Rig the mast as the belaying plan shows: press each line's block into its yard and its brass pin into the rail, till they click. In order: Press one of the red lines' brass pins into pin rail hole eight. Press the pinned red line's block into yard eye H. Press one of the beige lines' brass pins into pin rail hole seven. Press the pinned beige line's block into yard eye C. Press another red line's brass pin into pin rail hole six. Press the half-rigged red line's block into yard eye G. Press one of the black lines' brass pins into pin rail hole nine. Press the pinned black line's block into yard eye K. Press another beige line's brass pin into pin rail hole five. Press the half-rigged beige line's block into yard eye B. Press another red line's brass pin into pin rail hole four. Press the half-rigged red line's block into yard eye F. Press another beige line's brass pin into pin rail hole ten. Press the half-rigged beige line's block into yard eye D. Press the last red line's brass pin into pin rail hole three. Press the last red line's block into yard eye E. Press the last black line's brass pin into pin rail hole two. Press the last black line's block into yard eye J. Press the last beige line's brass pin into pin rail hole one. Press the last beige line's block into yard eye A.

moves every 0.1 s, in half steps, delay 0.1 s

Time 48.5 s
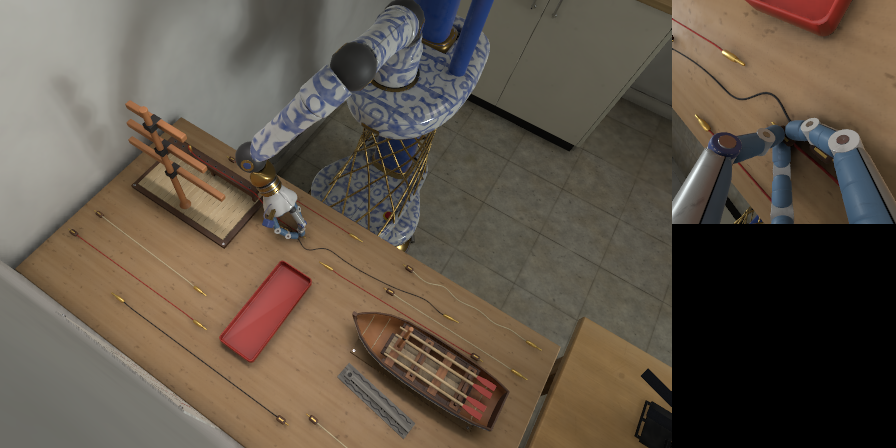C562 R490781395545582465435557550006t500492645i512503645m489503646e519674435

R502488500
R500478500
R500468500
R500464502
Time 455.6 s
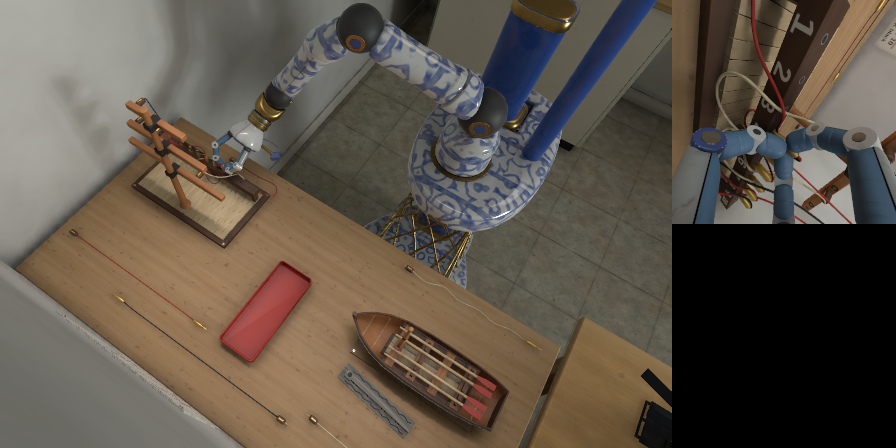C562 R440765432440556443461417459003t500493627i510505632m491505632e522664452

Ri501501500m499501500
Rt500498500i502501500m498501500
Rt500497500i502501500m498501500
Ri503501500m497501500
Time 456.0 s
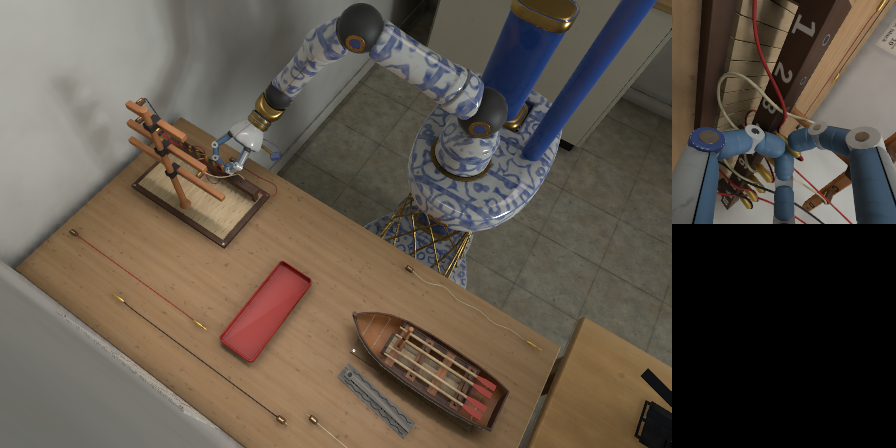C562 R440766432440557443461418459008t500491628i512507632m489506631e522664452

Ri502501500m497501500
Rm497501501
Rm497501501
R500498500m497501501
R500494500
R500486500
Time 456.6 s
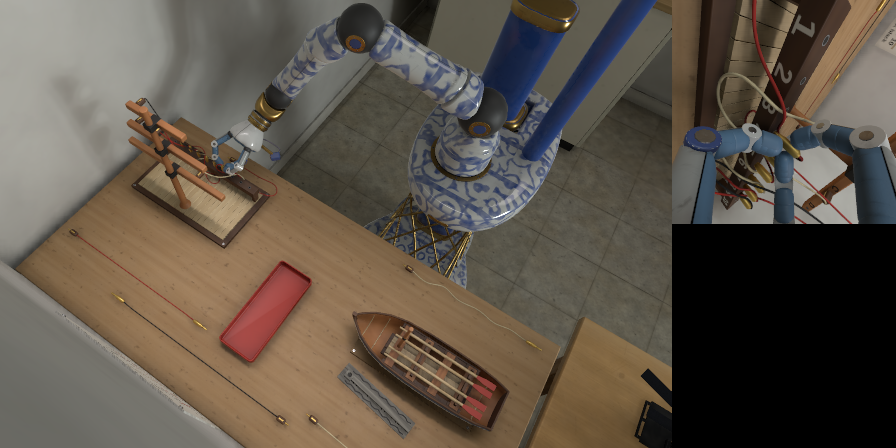C562 R440765432440557443461418459012t500490628i514507632m486508631e522664452

R500476498502498498500t500498502m500500501
R500470498506498496500t500496503i501501500
R500470498518494493500t500495504
R500476496529488486500t500496503i501501501
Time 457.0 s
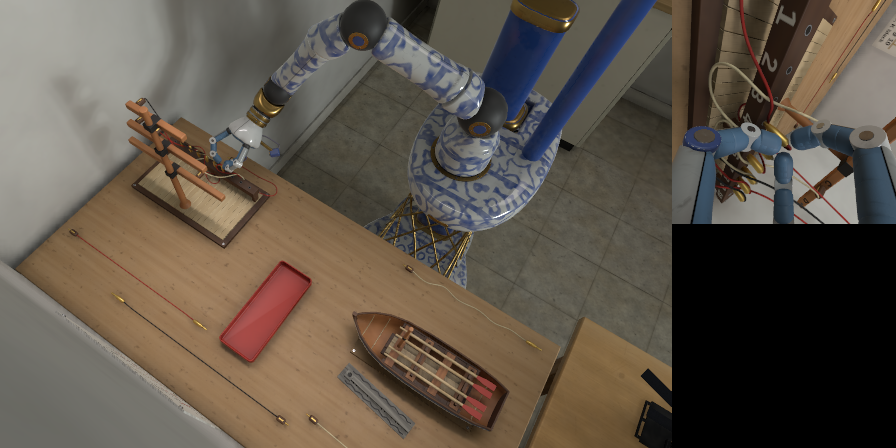C562 R440761432442558444460419457014t500488629i514508632m485508632e524660451

R498480494541482479500m500501500
R494484494547480477500
R494486496550478475500
R496486496550476473500t500499500
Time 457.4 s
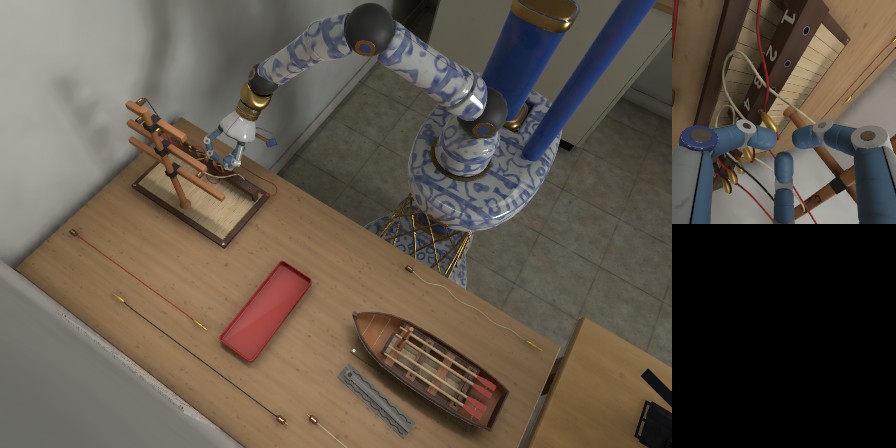C562 R439757431458581458458442430018t500484632i515508633m485509632e525655434

R496488494548474469500
R496492494546474467500t500503500i497499500m502498500
R496498496542474467500t500505500i495497500m504497500
R498504496536474470500
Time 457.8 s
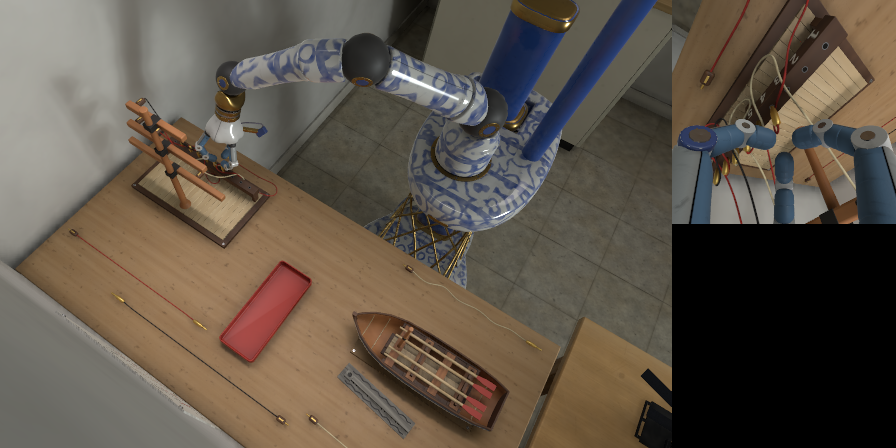C562 R439755432484597483465478409015t500485632i514508633m486508633e521664421

R500508496528480474500t500504501i495497500m504498500
R500506498519486483500t500504501i495497500m504498500
R500504500509492491500t500504500i495497500m504498500
R500502500504498496500t500505500i495497500m504497500
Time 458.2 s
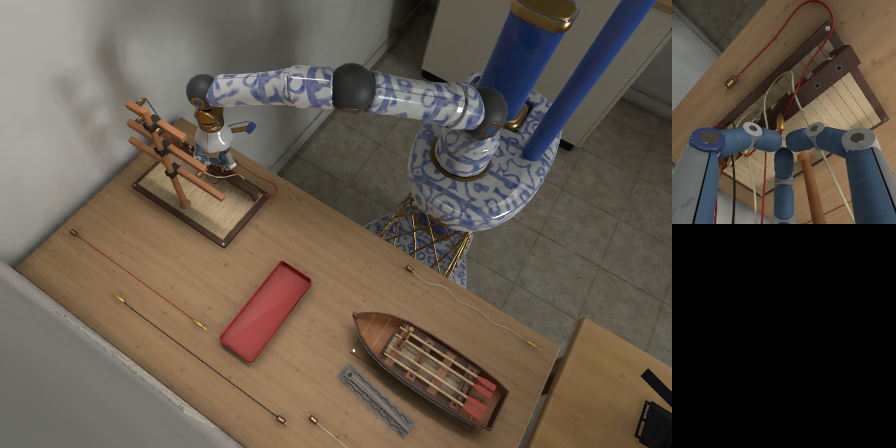C562 R439756431501600500476500403003t500490633i508504633m491505633e517674419

Rt500505500m505497500
R500500500t500502499i497498498m502499499
Rt500504497i494497496m505498497
R500508504498500502500i494496496m505497496
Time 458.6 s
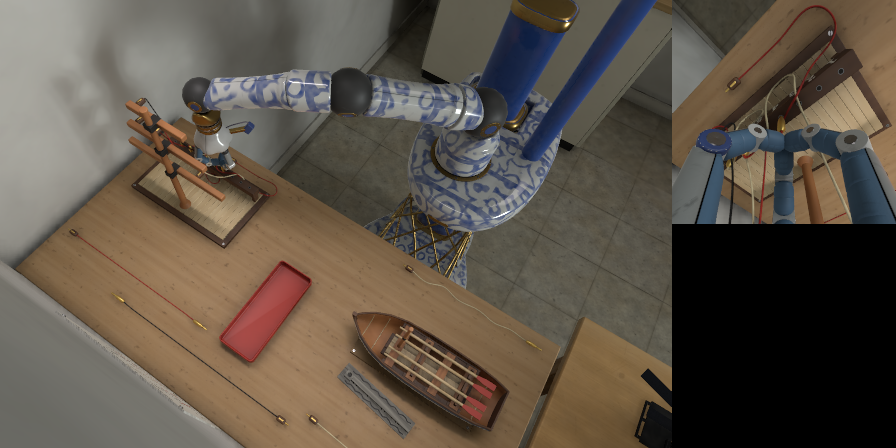C562 R439756431502600501476502403000t500493634i506504635m493504634e517675419

R500516506
R500522506500502502500
R500524504500502502500
R500522500e499510492
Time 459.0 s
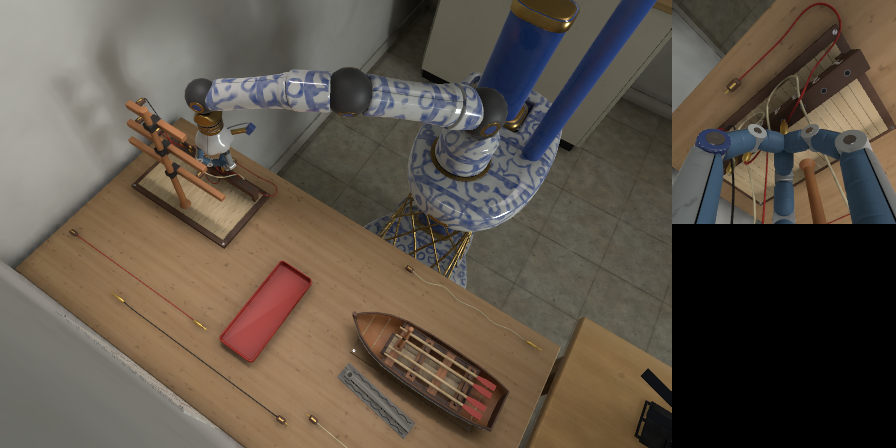C562 R439760432501600501475501403000t500493634i505504634m493504634e516676419

R500522500t500512492i485491487m515492488
R500530500t500519484i477486475m523487476
R500534500t500522480i473484468m527485469
R500532500t500521481
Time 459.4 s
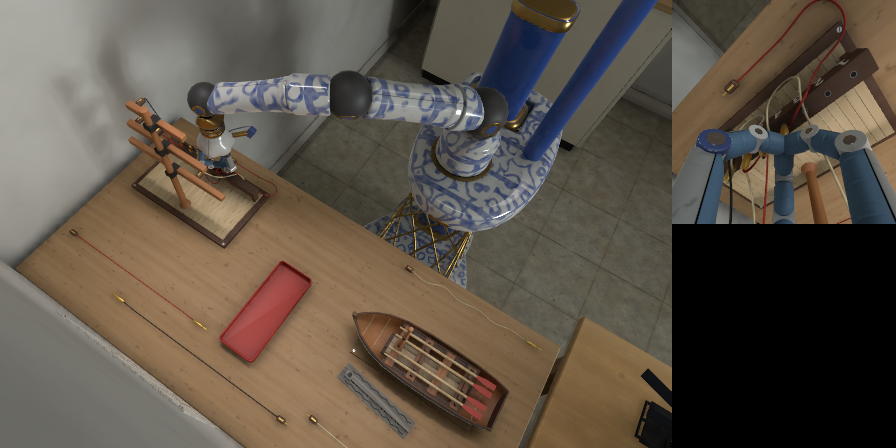C562 R439762432500600501475500403000t500495631i505503632m494503631e516677418

R500534500t500521482i473484470m526485471
R500534500t500520483m526485472
Ri473484471
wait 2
R498530500t500518485i476485475m524486476
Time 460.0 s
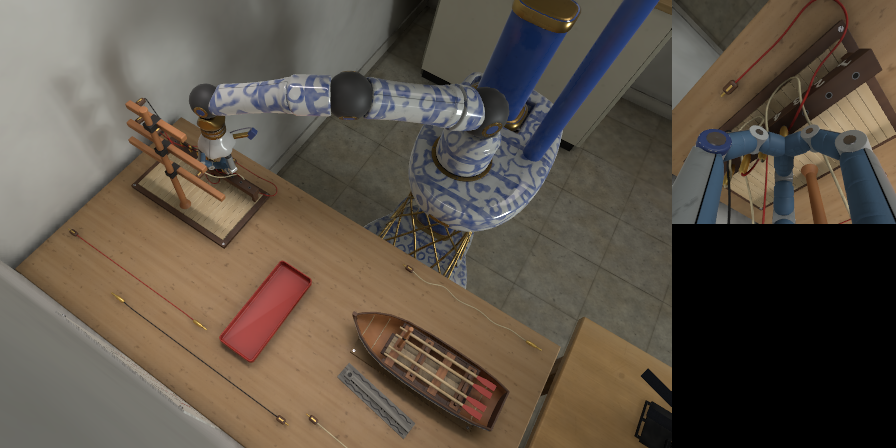C562 R439762432499600501475500403000t500495631i505503631m494503631e516677418

R498526500t500508493i487492488m513492488
R498520500t500496500i502500499m499501499
R500510502t500492502i507504502m494504502
R500494502t500491504i508505504m493505504
R500478500t500492504i507504504m493505504
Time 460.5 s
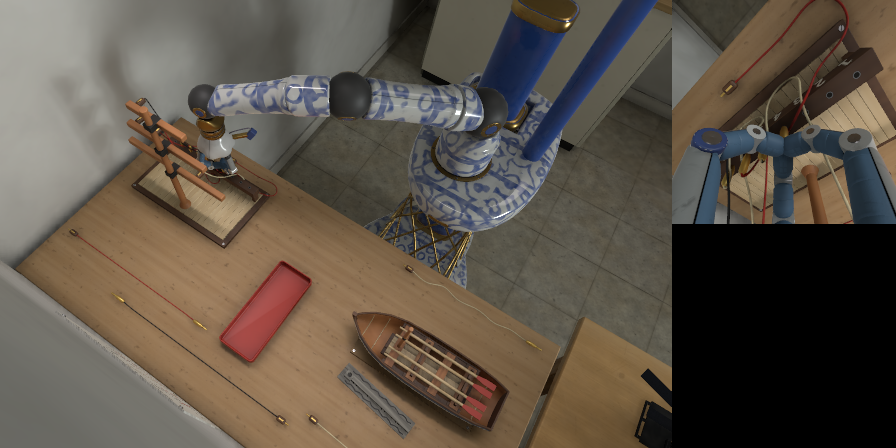C562 R439762433500600501475501403002t500491630i508505630m492504630e516677418

R502464500t500496502
R504458504t500501500i501500500m499501500
R511458515m501499500
R520462531
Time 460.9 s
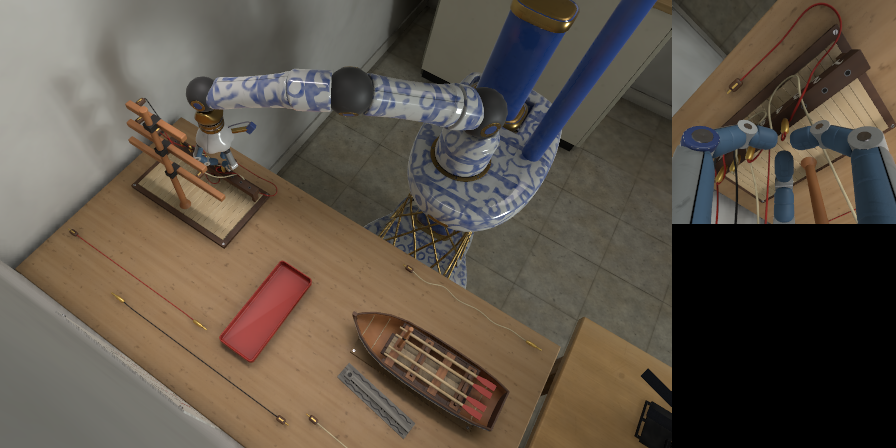C562 R440755433500600501475501403014t500485633i513507633m486508633e518672419

R531466546i499500500
R538470558
R538476560e521460509
R536480554
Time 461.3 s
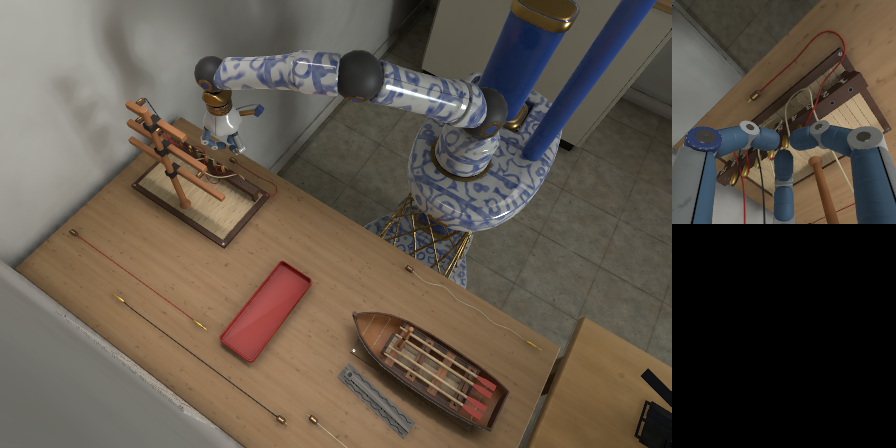C562 R445749442500600500475500403012t500486633i512507633m488507633e521664420

R527486538
R518490527
R509496513
hold
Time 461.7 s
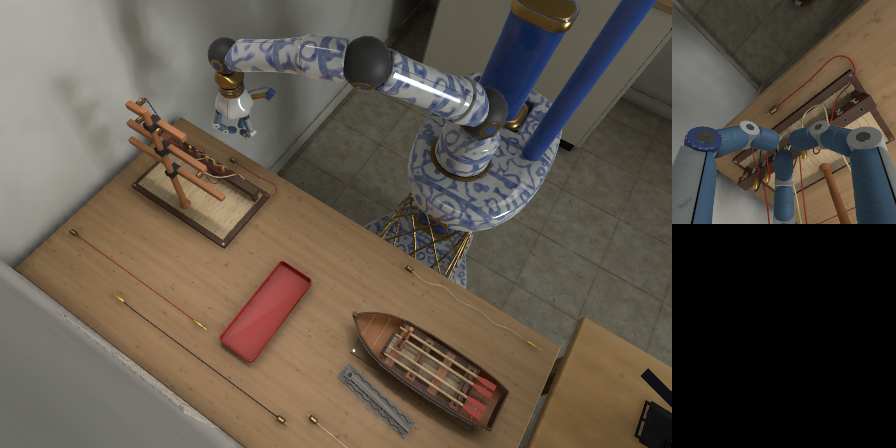C562 R452746451500600500475500403012t500486633i512507633m488507633e524658422

hold
hold
Rt500497502i502501502m498501502
Rt500483511i515508511m486509511
Rt500462516i536521517m464521517
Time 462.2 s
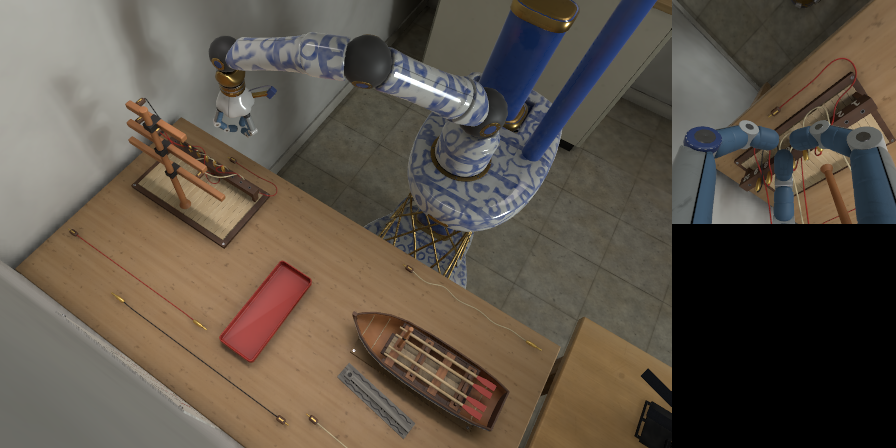C562 R452746451500600501475501403015t500484634i513508634m486508634e524658422

Rt500446512i546526512m454527512
Rt500454503i540523503m459523503
Rt500469497i527515497m473515496
Rt500486497i514508497
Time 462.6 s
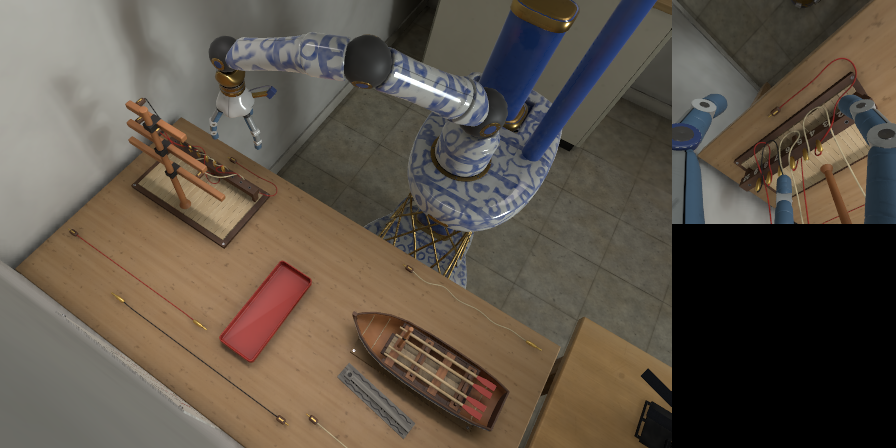C562 R452746451500600501475501403136t500423648i565537649m434538649e524658422

hold
hold
R502498504500496502500t500509500i496498500m505498500
R504498506502494504500t500513500i490495500m510495500
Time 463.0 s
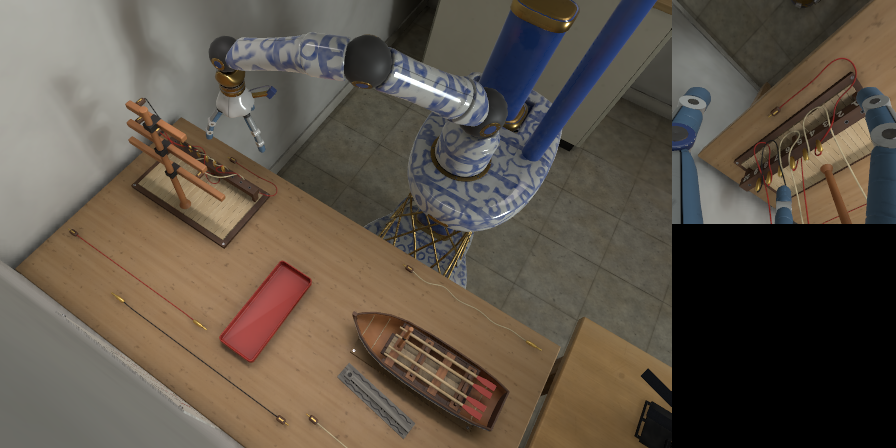C562 R452746451500600501476501403142t500420647i570540647m431540647e524658422

R509496509502490506500t500511499i491495499m510494500
R511494513502484506500t500508499i492495499m509494499
R515490517505480508500t500506500i491495500m510494500
R517490519507478510500t500505500i490494500m510494500
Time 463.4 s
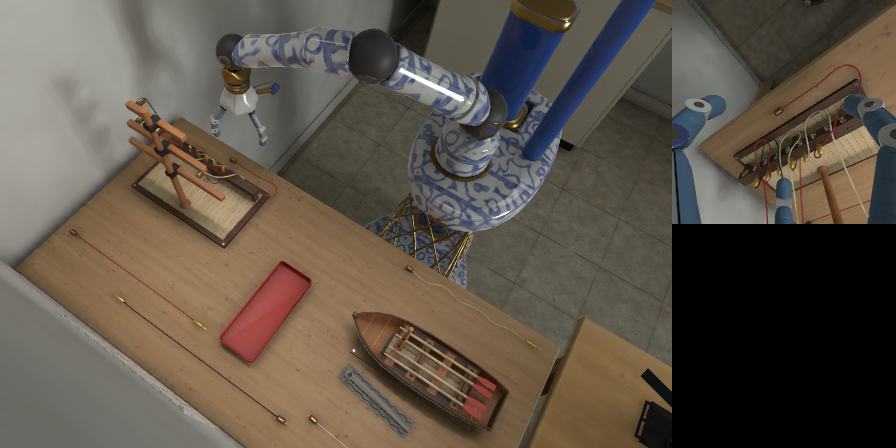C562 R454745454495600502486502401115t500434647i557533647m444532647e527653423

R517490519507478510500t500505500i490494500m511494500
R515490521507478508500t500506500i491495500m510494500
R515490521507478508500t500507500i490494500m510494500
R517490519507476510500t500508500i490494500m511494500
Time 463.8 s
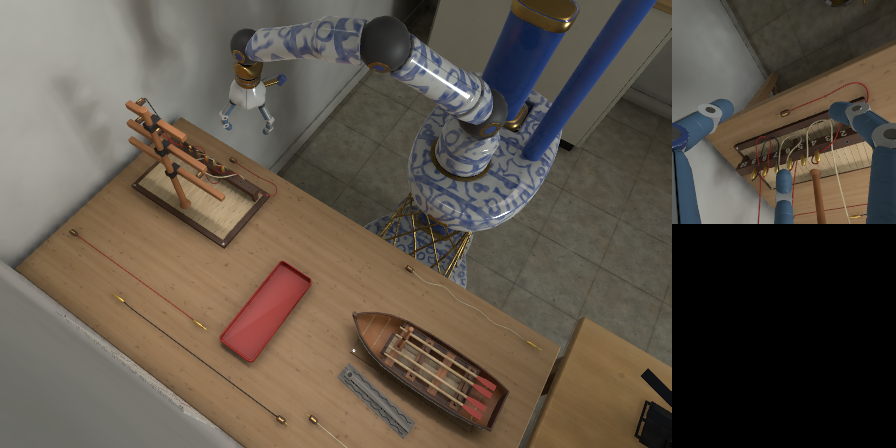C562 R457743458488599505503506400091t500442647i545526647m457525647e532647424

R515492519509476509500t500509500i490494500m511494500
R513494517509478507500t500509500i490494500m511494500
R509502507509478507500t500508500i489494500m511494500
R504508502509478507500t500510500i489494500m511494500
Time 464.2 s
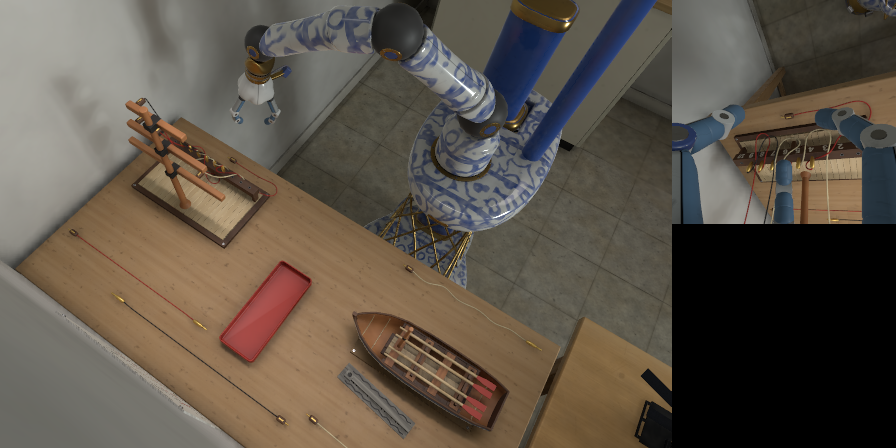C562 R460742462481598508519512403064t500453647i533519647m470517647e537642425

R500514496509476509500t500512500i489494500m511494500
R495520490511476509500t500512500i489494500m506496500
R495524486511478507500t500512500i495497500m505497500
R495524484511478507500t500512500i495497500m503498500
